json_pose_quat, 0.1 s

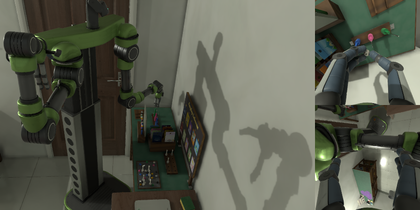R 188 -404 1669, -23 36 -90, 56 -71 -42, 126, tips 0 -75 146, 12 74 147, -12 74 147. L 100 646 918, 0 -1 -100, -22 98 -1, 6, tips 0 13 145, 12 -11 147, -12 -10 147. Base. Camera 1021 -940 2165, -42 71 -56, 83 55 9
{"right": {"position": [0.188, -0.404, 1.669], "rotation": [0.214, -0.923, -0.317, 0.049], "gripper": 0.126, "thumb": [0.000, -0.075, 0.146], "index": [0.012, 0.074, 0.147], "middle": [-0.012, 0.074, 0.147]}, "left": {"position": [0.100, 0.646, 0.918], "rotation": [0.000, -0.111, 0.994, -0.006], "gripper": 0.006, "thumb": [0.000, 0.013, 0.145], "index": [0.012, -0.011, 0.147], "middle": [-0.012, -0.010, 0.147]}, "base": [0.000, 0.000, 0.000]}

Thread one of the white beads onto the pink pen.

{"right": {"position": [0.188, -0.404, 1.668]}, "left": {"position": [0.094, 0.653, 0.913], "rotation": [0.000, -0.115, 0.993, 0.002], "gripper": 0.004, "index": [0.012, -0.010, 0.146], "middle": [-0.012, -0.009, 0.147]}}
